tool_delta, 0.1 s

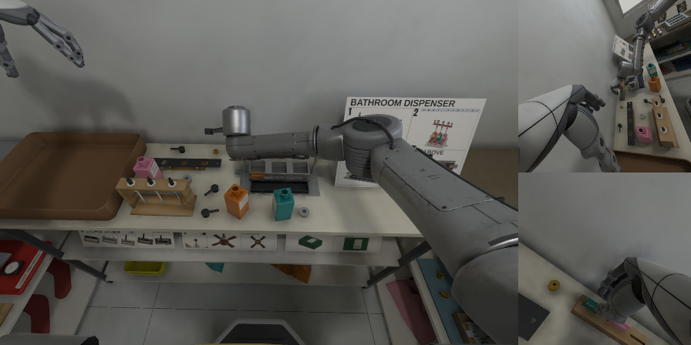R -73 586 625, 1 99 10, 2 -10 99, 16, tips 16 34 135, 25 66 135, 7 66 135, -11 43 72. L -452 232 478, 1 100 0, -88 0 -48, 104, tips 9 10 133, 25 -112 135, 6 -113 135, -11 -113 131. Base. Head 1 51. Camera 652, 0 78 63, 100 0 0

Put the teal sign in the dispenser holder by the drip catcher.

R500498512500500500500t500500500i500501500r500500499 L500500500 B500500500
